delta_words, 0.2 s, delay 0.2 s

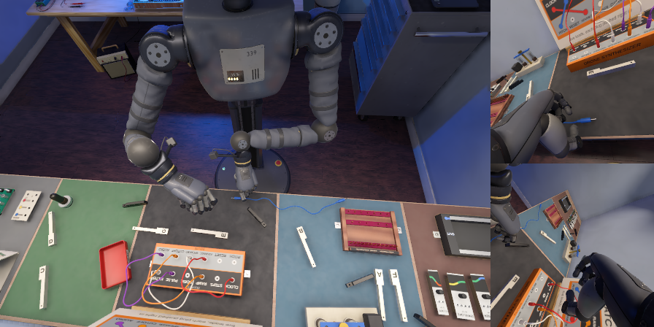R -173 662 200, 0 88 -48, 98 -9 -16, 15, tips 17 26 106, 17 68 108, 6 44 74, -10 40 66, -22 39 60. L -74 895 344, -15 99 -4, -27 0 96, 11, tips 18 -28 106, 17 -66 108, 7 -44 74, -10 -40 66, -22 -39 60. Base. Camera 944, -5 88 46, 100 6 0

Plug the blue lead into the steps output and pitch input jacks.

R right 0 close 1i500501500m500500500r500500500l500500500 L left 3 down 15 near 6 close 1t500500500i501501499m500500500r500500500l500500500 B500500500
